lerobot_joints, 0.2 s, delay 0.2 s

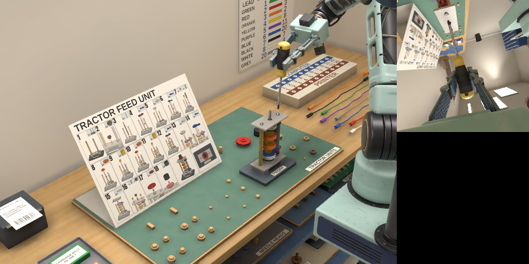R joints 53 39 14 83 41 113 46, 420 -124 1158, -7 95 -29, -100 -8 1, 30. Torso joints 353. Base. Camera -379 981 1748, 62 -60 -52, -71 -70 -4
{"j1.pos": 52.9, "j2.pos": 38.7, "j3.pos": 14.1, "j4.pos": 82.8, "j5.pos": 41.4, "j6.pos": 113.2, "j7.pos": 45.6, "grip.pos": 22, "t1.pos": 353.2, "forward.pos": 0.0, "left.pos": 0.0, "turn_left.pos": 0.0}

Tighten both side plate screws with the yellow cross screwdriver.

{"j1.pos": 51.4, "j2.pos": 38.8, "j3.pos": 15.9, "j4.pos": 81.5, "j5.pos": 37.2, "j6.pos": 112.5, "j7.pos": 45.7, "grip.pos": 0, "t1.pos": 352.9, "forward.pos": 0.0, "left.pos": 0.0, "turn_left.pos": 0.0}
